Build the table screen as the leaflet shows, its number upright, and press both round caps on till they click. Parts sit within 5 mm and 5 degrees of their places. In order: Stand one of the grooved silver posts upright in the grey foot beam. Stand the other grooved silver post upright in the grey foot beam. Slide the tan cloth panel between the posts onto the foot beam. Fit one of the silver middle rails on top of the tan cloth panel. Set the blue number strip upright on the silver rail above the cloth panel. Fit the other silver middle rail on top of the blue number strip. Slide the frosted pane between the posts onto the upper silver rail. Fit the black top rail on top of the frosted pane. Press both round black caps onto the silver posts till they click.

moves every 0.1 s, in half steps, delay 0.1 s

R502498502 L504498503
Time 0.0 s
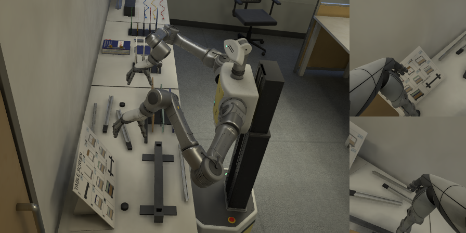C538 R479758653500600500400500503104t509490633i525612635m507613635r489613631e516720738 L479745532500600500600500497104t509510633i525388635m507387635r489387631e559742480

hold
Lr499511501
Lr499545493
Li501500500r500563468
Lr501552444
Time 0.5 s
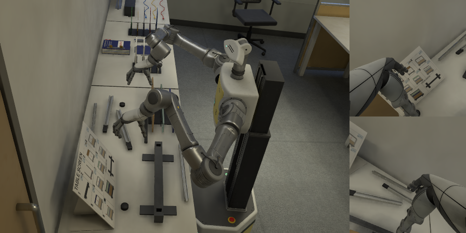C538 R479758653500600500400500503104t509490633i525612635m507613635r489613631e516720737 L479745532500600500600500497104t509510633i525388635m507387635r487434621e559742480

Lr502523451
hold
Lr500500492
hold
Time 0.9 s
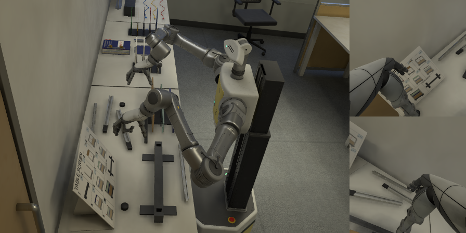C538 R479758653500600500400500503104t509490633i525612635m507613635r489613631e516720737 L479745532500600500600500497104t509510633i526388635m507387635r489457572e559742480

hold
Rr500489501
Rr499455493
Ri501500500r499437468
Rr500448443
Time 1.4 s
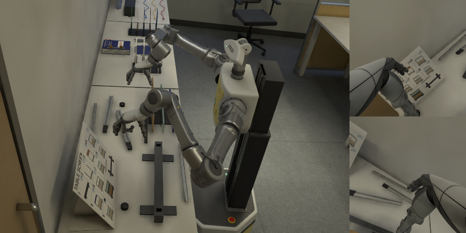C538 R479758653500600500400500503104t509490633i525612635m507613635r488580629e516720738 L479745532500600500600500497104t509510633i526388635m507387635r489457572e559742480

Rr500477451
Rr501496474
Rr501501492
hold
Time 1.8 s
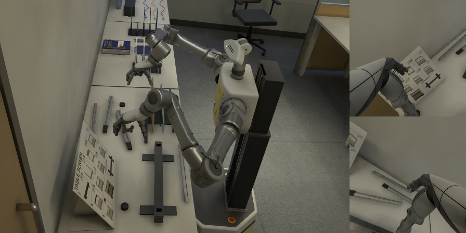C538 R479758653500600500400500503104t509490633i526612635m507613635r488543573e516720738 L479745532500600500600500497104t509510633i526388635m507387635r489457572e559742480

E502491
E506470
E510448
E511441
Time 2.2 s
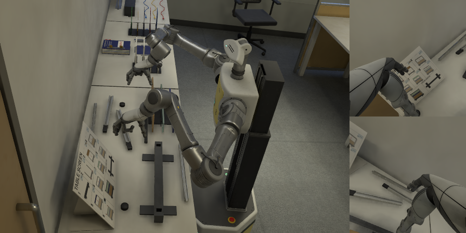C538 R479758653500600500400500503104t509490633i526612635m507613635r489544571e516720738 L479745532500600500600500497104t509510633i526388635m507387635r489457572e559742480

E509456
hold
hold
hold
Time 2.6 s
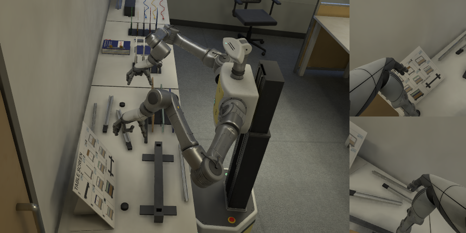C538 R479758653500600500400500503104t509490633i526612635m507613635r489544571e516720738 L479745532500600500600500497104t509510633i526388635m507387635r489457572e559742480

hold
hold
hold
L494512527t500497501i500502501m500501500
L486528556500498500500t501493501i500505501m500505500
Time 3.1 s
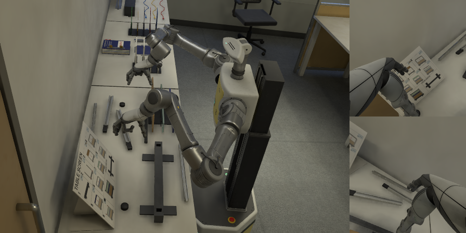C538 R479758653500600500400500503104t509490633i526612635m507613635r489544571e516720738 L479746534500600500600500497104t509510633i526388635m507388635r489457572e558743480

R502500502 L473542576500496500500t501490501i500509501m500508500
L465550585502496500500t502490500i500508499m500510500
L462554590502496500500t501491499i500503498m500510500
L462554590502496498500t501491500m500511500
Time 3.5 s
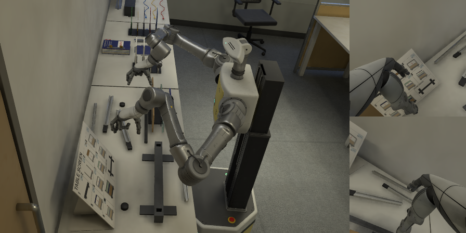C538 R479758653500600500400500503104t509490633i526612635m507613635r489544571e516720737 L471757551501600501600499500081t511497634i525400636m506399635r489457572e543750488

L465554589502496498500t501491500i500503499m500511500
L464556590502494500500t502490500i500507500m500511500
L468556591502492500500t502490500i500510500m500511500e441524557
L470556592502492500500t501491500i500510500m500505500e445516558
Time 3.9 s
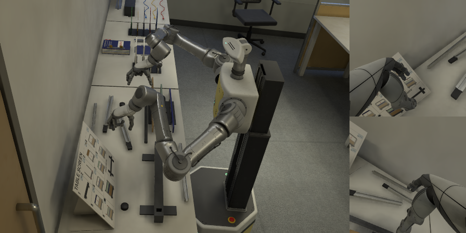C538 R479758653500600500400500503104t509490633i526612635m507613635r489544571e516720737 L463769571502600502600498505058t513485634i525407636m506413635r489457572e528757501

L474556591504492501500t500498500i500510500m500505500
L478556591504492499500t500498500i500505500m500504500
L482556594504492499500t500498500i500505500
L486556595504490499500t500496500i500502500
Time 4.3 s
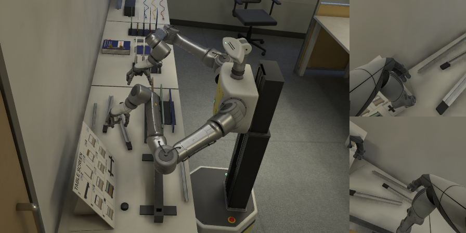C538 R479758653500600500400500503104t509490633i526612635m507613635r489544571e516720737 L457782591503600505599496511047t513480634i525416635m506419635r489457572e517764516

L492556594504490499500t501484497i499509499m500508498r500499497
L498556596504490499500t500499500i500502500m501500500r500499500
L502558595504488499500t499504500e474536582
L506558593504486499500m500496501e480536582
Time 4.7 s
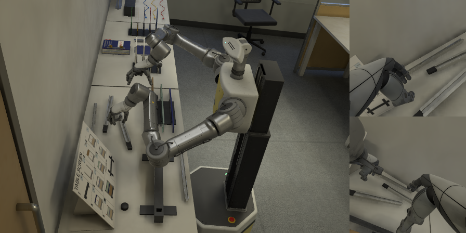C538 R479758653500600500400500503104t509490633i526612635m507613635r489544571e516720737 L456795612505600508598494519039t514476634i525420635m507421635r489456571e510773534

L511560590504486499500e487538581
L516560585505486497500e494540576
L515556565505486497500e501536560
L512550541504488499500
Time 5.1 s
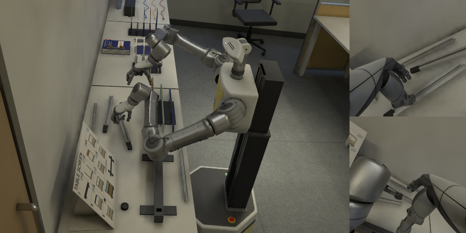C538 R479758653500600500400500503104t509490633i526612635m507613635r489544571e516720737 L458808630506599511595491529043t514479634i525419635m507419635r489456572e508780551

L508540520
L505528505502498500500
L502514498
hold
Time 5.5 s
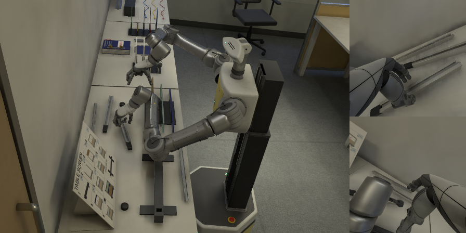C538 R479758653500600500400500503104t509490633i526612635m507613635r489544571e516720737 L459815633506599513594490532043t514479634i525419635m507419635r489456572e510785553

hold
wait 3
L503496497
hold
hold
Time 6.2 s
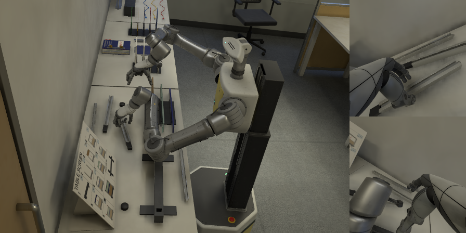C538 R479758653500600500400500503104t509490633i526612635m507613635r489544571e516720737 L459814633506599513594490532043t514479634i525419635m507419635r489456572e510785553

hold
L500514498
L501528496t500498500i500502500m500502500
L503536497t501495500i500505500m500505500
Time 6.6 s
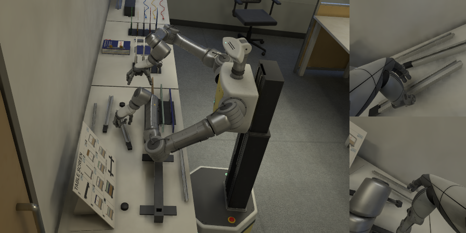C538 R479758653500600500400500503104t509490633i526612635m507613635r489544571e516720737 L459817632506599513594490532043t514479634i525420635m507420635r489456572e511786552

L502534498t501492501i500509500m500508500
L502524498t502490501i500510500m500510500
L502510498t502490500i500511500m500511500
Lt502490500i500499500m500499500
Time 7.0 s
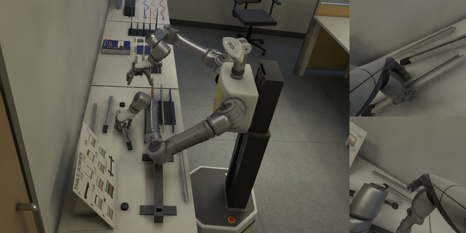C538 R479758653500600500400500503104t509490633i526612635m507613635r489544571e516720737 L459823632506599513594490532025t515471635i526430636m507430636r489456572e512789552

Lt501493498i500503499m500502499r500500499
Lt502481494i499508497m500507496r500500497
L500502498t503473489i498517495m499516494
Lt503470488i497516495m499515494r500500497
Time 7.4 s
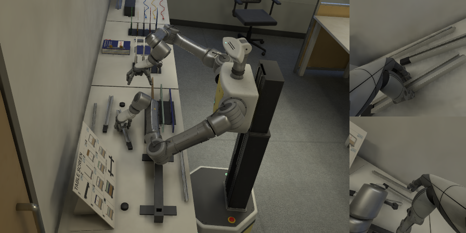C538 R479758653500600500400500503104t509490633i526612635m507613635r489544571e516720737 L459823632506599513594490532023t515469634i526430635m507430635r489456569e512789552

Lt503469488i497517495m499516494r500500497
Lt503468488m500515494r500500497
Lt503469488r500500497
Lt503468487r500499497
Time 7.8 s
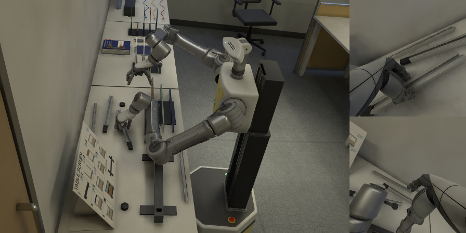C538 R479758653500600500400500503104t509490633i526612635m507613635r489544571e516720737 L459823632506599513594491532022t515469634i525431636m507431635r489456565e512789552

L500490500t503468487r500499497
L500474500t503468488r500499497e490484500
L501456494506502501500t503469488r500499497e490480488
L503446484514502503500t503469488
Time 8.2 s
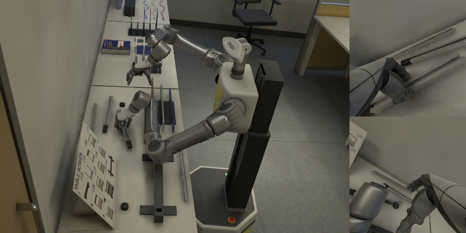C538 R479758653500600500400500503104t509490633i526612635m507613635r489544571e516720737 L459819632505599514594490532022t515469634i525430636m508430635r489455561e511786551

L503444466523502505500t503469488r500499499
L502444441533504507500t503469488
L503446419537504508500t503469488
L506450405537504508500t503469488e564510383
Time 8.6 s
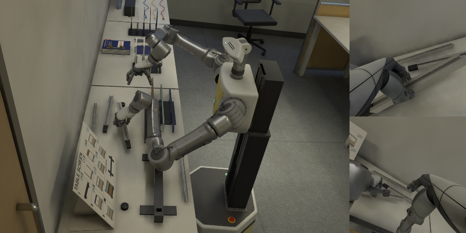C538 R479758653500600500400500503104t509490633i526612635m507613635r489544571e516720737 L459807621501593536596488527022t515469634i525431636m508430635r489454560e518788534

L510454396537504508500t503469488e579506380
L515460393537504508500t503469488e593506383
L519464392535504508500t503469488
L521466392533504507500t503469488
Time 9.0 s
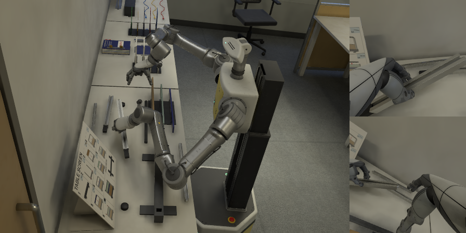C538 R479758653500600500400500503104t509490633i526612635m507613635r489544571e516720738 L462798599498580560597488520022t515469634i525431636m508430635r489454560e538789508

L524466391531504507500t503469488
L525468393529504506500t503469488
L527468393529502506500t503469488
L531470396527502506500t503469488
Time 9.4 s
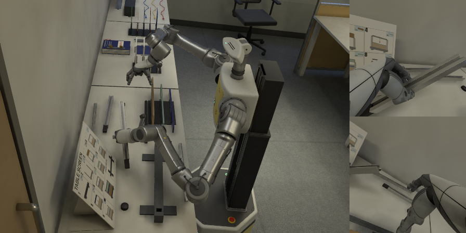C538 R479758653500600500400500503104t509490633i526612635m507613635r489544571e516720738 L467790576496564576598488515022t515469634i525431636m508430635r489454560e562785490

L535470395525504505500t503469488
L536470397525504505500t503469488
L538470400526502504500t503469488e587460468
L540470400526502504500t503469488e580484482
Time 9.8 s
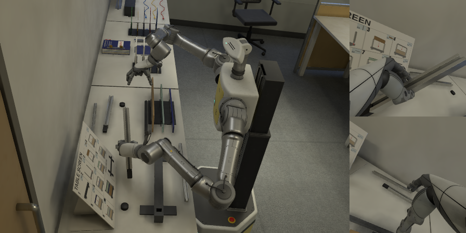C538 R479758653500600500400500503104t509490633i526612635m507613635r489544571e516720738 L475783554495548588599490511022t515469634i525431636m508430635r489454560e584774479

L542470401523502505500t503469488e570510497
L545472403522504505500t503469488
L549472404523504505500t503469488
L551472407523504505500t503469488
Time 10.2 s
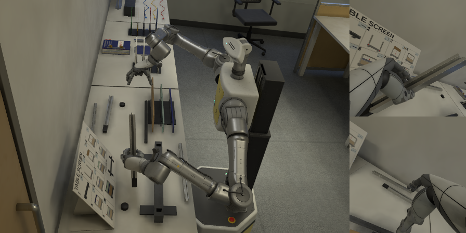C538 R479758653500600500400500503104t509490633i526612635m507613635r489544571e516720738 L484776532494532595599493508022t515469634i525431636m508430635r489454560e599779480

L553472407522504503500t503469488
L556472410522506503500t503469488
L558472412522506505500t503469488
L560472411520506504500t503469488
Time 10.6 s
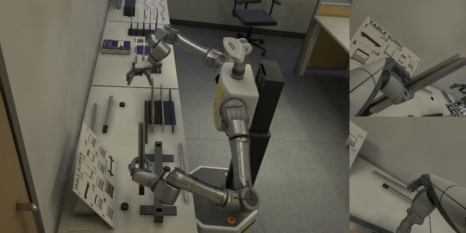C538 R479758653500600500400500503104t509490633i526612635m507613635r489544571e516720738 L496770512495516599600495506022t515469634i525431636m508430635r489454560e606786483

L562474413520504502500t503469488
L563474415522504503500t503469488
L565476418522506505500t503469488
L564478424522506505500t503469488
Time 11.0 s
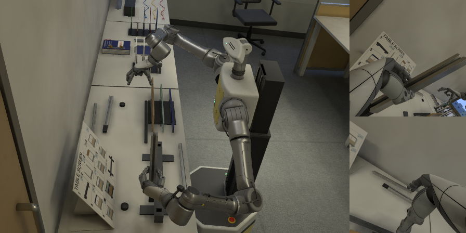C538 R479758653500600500400500503104t509490633i526612635m507613635r489544571e516720738 L509763492496501600600498504022t515469634i525431636m508430635r489454560e610787484

L553490442520506502500t503469488e502502500
L533506468516504501500t503469488
L515518489510504502500t503469488
L504522501t503469488
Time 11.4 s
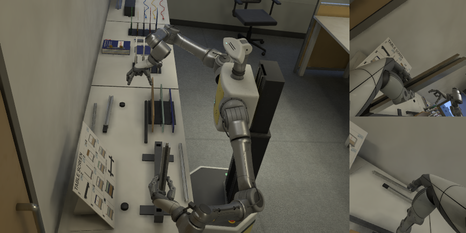C538 R479758653500600500400500503104t509490633i526612635m507613635r489544571e516720738 L517763483498490599600500502022t515469634i525431636m508430635r489454560e611789485

L501518504t503469488
Lt503469488
Lt503469488i499516494
Lt503469488
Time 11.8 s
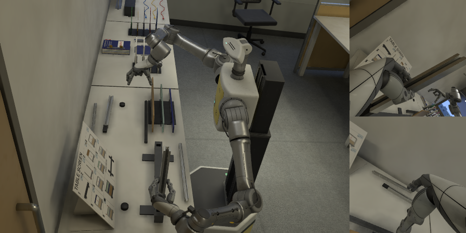C538 R479758653500600500400500503104t509490633i526612635m507613635r489544571e516720738 L517765483499489599600500501022t515469634i526431636m508430635r489454560e610790486

Lt503469488
Lt503469489i497515495
Lt503469488m498515493
L503496505t503469488
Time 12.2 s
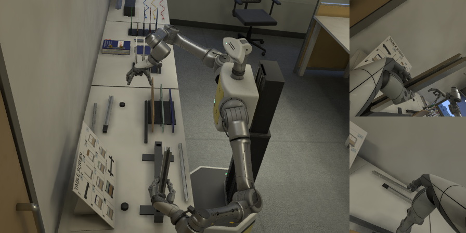C538 R479758653500600500400500503104t509490633i526612635m507613635r489544571e516720738 L517765483499489599600500501022t515469634i526431636m508430635r489454560e610790486

Lt503469489
Lt503469488m499515494
Lt503469488
Lt503469488
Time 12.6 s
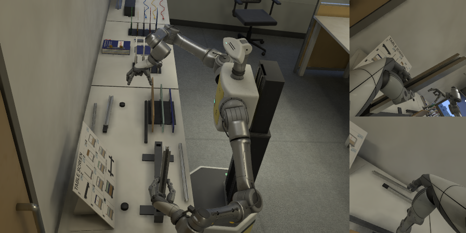C538 R479758653500600500400500503104t509490633i526612635m507613635r489544571e516720738 L517765484499489599600500501022t515469634i526431636m507430635r489454560e611790486

L502498502t503469488
L500502502502498498500t503469489
L498506500505496497500t503469489
L498506498505496497500t503469488
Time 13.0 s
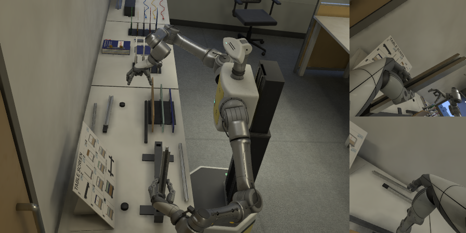C538 R479758653500600500400500503104t509490633i526612635m507613635r489544571e516720738 L516766484498488599600499502022t515469634i526431636m507430635r489454560e611791487

L498506498502496498500t503469488
L500510500t503469488
L502512502t503469488
Lt503469488
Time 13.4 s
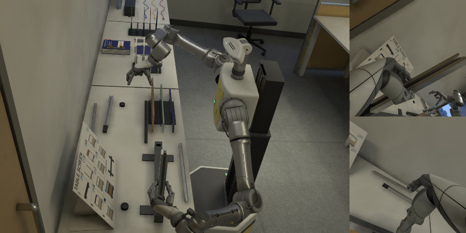C538 R479758653500600500400500503104t509490633i526612635m507613635r489544571e516720738 L516769483496487599600498504022t515469634i526431636m507430635r489454560e611792487

L502500502t503469488
Lt503469488
Lt503469489
Lt503469489
L504500501t503469488
L504504499t503469488
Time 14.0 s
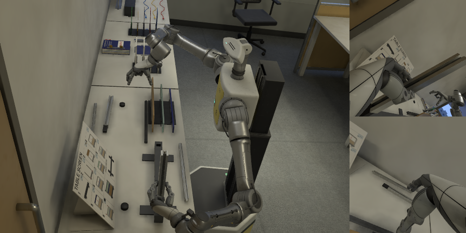C538 R479758653500600500400500503104t509490633i526612635m507613635r489544571e516720738 L516770483496487599600498504022t515469634i526431636m507430635r489454560e611792487

L504510499t503469488
L502516502t503469488
L501524504t503469488
L501528504t503469488
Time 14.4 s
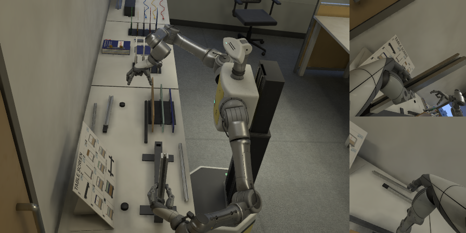C538 R479758653500600500400500503104t509490633i526612635m507613635r489544571e516720738 L516774483496487599600498504022t515469634i526431636m507430635r489454560e611794489

L502532502498500498500t503469489
L502534502t503469489
L503526503t503469488
L503516503t503469488
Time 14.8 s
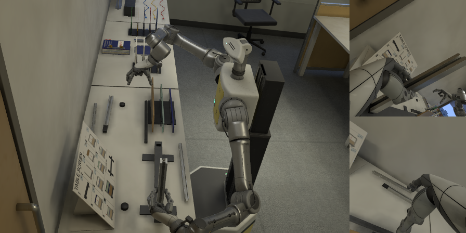C538 R479758653500600500400500503104t509490633i526612635m507613635r489544571e516720738 L516781483496487599600497504022t515469634i526431636m507430635r489454560e610797490

L502506502t503469488
Lt503469489
Lt503469489
Lt503469488
L503498503t502476492i499512496m499511495
Lt501492498i500504499m499504499
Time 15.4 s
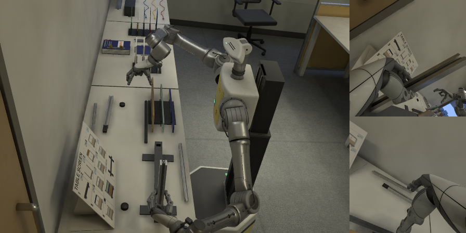C538 R479758653500600500400500503104t509490633i526612635m507613635r489544571e516720738 L516782483496487599600497504022t515469634i526431636m507430635r489454560e610797490

L502500502t500501500i500499500m500499500
hold
L502496502i499499500
Lt500500499m500499500
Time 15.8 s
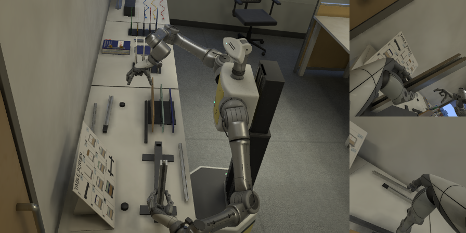C538 R479758653500600500400500503104t509490633i526612635m507613635r489544571e516720738 L516782483496487599600497504026t515471634i526429636m507429635r489454560e610797490

L502496498t500502500i500497500m500497500
L505498478t499506500i500494500m500493500r500501503
L505502460t500502500i500498500m500498500r500502505
L504504454t499503500i500497500m500497500r500501506
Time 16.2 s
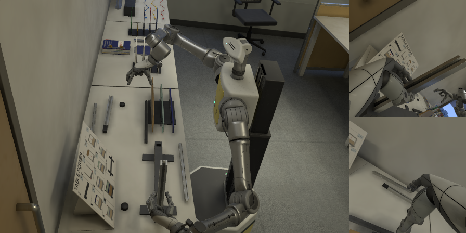C538 R479758653500600500400500503104t509490633i526612635m507613635r489544571e516720738 L516783478496487599600497504035t514475634i526424636m507423635r489455563e607795489

L511506459498500502500t499504500i500495500m500495500r500501506e479478483
L538508477492500500500m500495500r500501505
L564510499486500499500
L577506521478498497500r500501502
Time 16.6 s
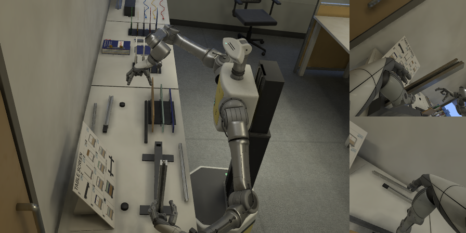C538 R479758652500600500400500503104t509490633i526612635m507613635r489544571e516720738 L523785473495493600600497504043t514479634i526420636m507419635r489456570e611792487

L578504537474500496500
L565498551472500498500
L547492557472500498500
L532492544480500498500
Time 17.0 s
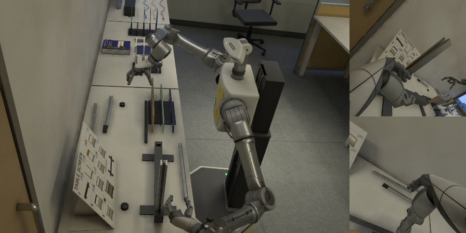C538 R479758653500600500400500503104t509490633i526612635m507613635r489544571e516720738 L537786483494513599600496506044t514479634i526420636m507419635r489457571e629791492

L521496525490500498500
L512498513496500499500
hold
hold
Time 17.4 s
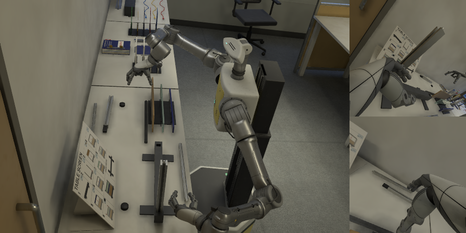C538 R479758653500600500400500503104t509490633i526612635m507613635r489544571e516720737 L539786486494518598600495507044t514479634i526420636m507419635r489457571e634791493

hold
hold
B499499499
B493493496
B484482490
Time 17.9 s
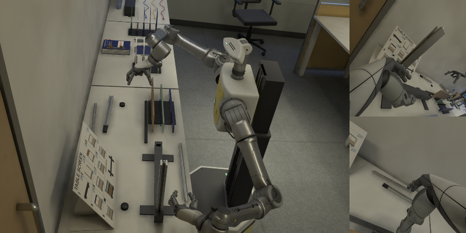C538 R479758654500600501400500503104t509490633i526612635m507613635r489544571e518720739 L539787487495518598600495506044t514479634i526420636m507419635r489457571e634791494

B475471484
L508490510 B468464480
B462459477
B460456475
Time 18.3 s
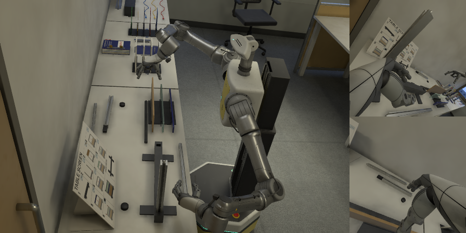C538 R496758677500600500400500509104t509490633i526612635m507613635r489544571e538720759 L546786507501519598600495500044t514479634i526420636m507419635r489457571e641791507

B461457475
B465461478
B470468481
B479476486
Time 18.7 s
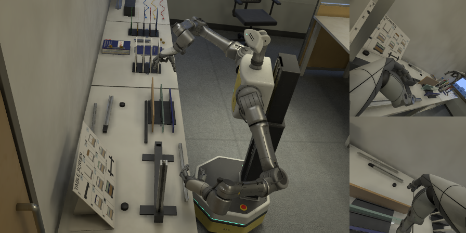C538 R516758701500600500401500516104t509490633i526612635m507613635r489544571e563720780 L554786528507519598600495494044t514479634i526420636m507419635r489457571e648791522

B489487492
hold
hold
hold
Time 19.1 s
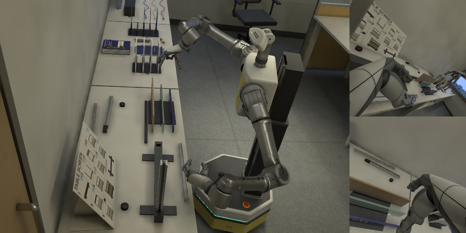C538 R519758705500600500401500517104t509490633i526612635m507613635r489544571e568721784 L555787532509518598600495492044t514479634i526420636m507419635r489457571e649791525

hold
hold
hold
hold
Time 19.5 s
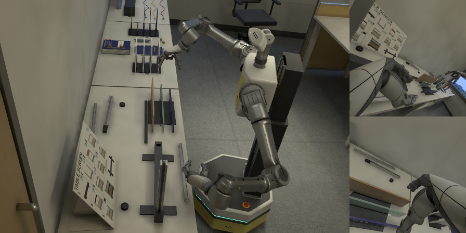C538 R519758706500600500401500517104t509490633i526612635m507613635r489544571e568720784 L555786532509518598600495492044t514479634i526420636m507419635r489457571e650791525

hold
hold
hold
L482498525496500500500
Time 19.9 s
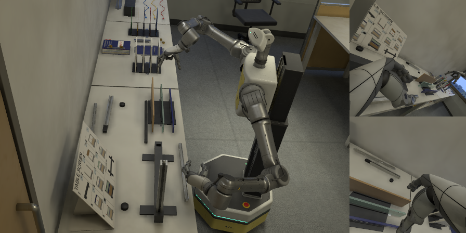C538 R519758705500600500401500517104t509490633i526612635m507613635r489544571e568720784 L555786532509518598600495492044t514479634i526420636m507419635r489457571e650791525

L459502549492500501500
L441502568490500501500
L430504579488498501500
L428504585484498501500
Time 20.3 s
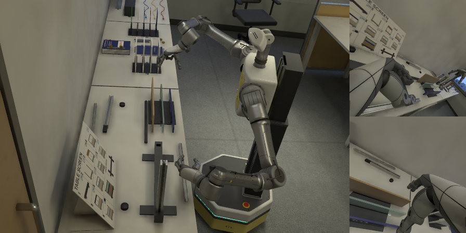C538 R519758705500600500401500517104t509490633i526612635m507613635r489544571e568720784 L543788545509525596600495492044t514479634i526420636m507419635r489457571e644792525

L426504587482498501500
L426504585482498501500
L426506585482498503500
L426506585480496503500
